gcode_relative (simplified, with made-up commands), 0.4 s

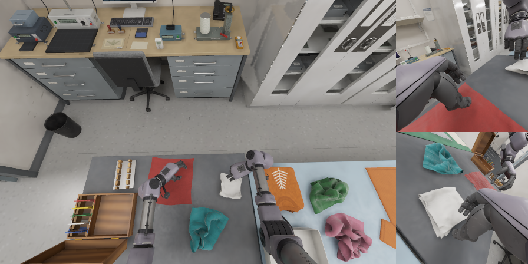R 347 -228 851, 1 0 -100, -30 95 0, 44, tips 15 17 125, 23 76 125, 5 76 125, -11 40 66, -27 38 60. L 374 82 890, 8 -47 -88, -86 42 -30, 43, tips 15 -18 124, 23 -76 125, 5 -76 125, -11 -40 66, -27 -37 59. Base. Camera 220 -2 1777, 41 -1 -91, -3 -100 0

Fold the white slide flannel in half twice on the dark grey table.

T1 G91 G1 X-6.1 Y-5.5 Z-6.9 A0.0 B0.5 C0.1 S43.6
T2 G91 G1 X0.0 Y0.0 Z0.0 A0.0 B0.0 C0.0 S43.1
